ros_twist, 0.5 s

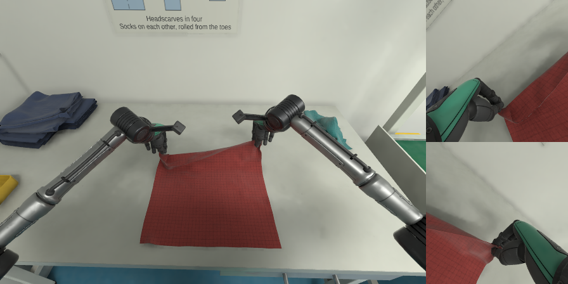R 591 -147 879, -1 0 -100, 100 1 -1, 0, tips 15 43 124, 22 52 126, 3 50 126, -13 47 122, -27 48 109. L 567 166 866, 0 0 -100, -100 -1 0, 0, tips 15 -48 123, 22 -51 126, 8 -52 128, -12 -47 122, -28 -49 110. Base. Head 0 38. Camera 130 0 1324, 72 0 -69, 0 -100 0

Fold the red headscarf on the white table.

right_twist: {linear: {x: 0.082, y: 0.001, z: -0.083}, angular: {x: 0.00, y: 0.11, z: 0.00}}
right_gripper: {position: 0.000}
right_thumb: {thumb_x: 0.000, thumb_y: 0.000, thumb_z: 0.000}
right_index: {index_x: 0.000, index_y: 0.000, index_z: 0.000}
right_middle: {middle_x: 0.000, middle_y: 0.000, middle_z: 0.000}
right_ring: {ring_x: 0.000, ring_y: 0.000, ring_z: 0.000}
right_little: {little_x: 0.000, little_y: 0.000, little_z: 0.000}
left_twist: {linear: {x: 0.085, y: 0.004, z: -0.068}, angular: {x: 0.00, y: 0.00, z: 0.00}}
left_gripper: {position: 0.000}
left_thumb: {thumb_x: 0.000, thumb_y: 0.000, thumb_z: 0.000}
left_index: {index_x: 0.000, index_y: 0.000, index_z: 0.000}
left_middle: {middle_x: 0.000, middle_y: 0.000, middle_z: 0.000}
left_ring: {ring_x: 0.000, ring_y: 0.000, ring_z: 0.000}
left_little: {little_x: 0.000, little_y: 0.000, little_z: 0.000}
cmd_vel: {linear: {x: 0.000, y: 0.000}, angular: {z: 0.000}}
head: {pan: 0.00, tilt: 0.00}
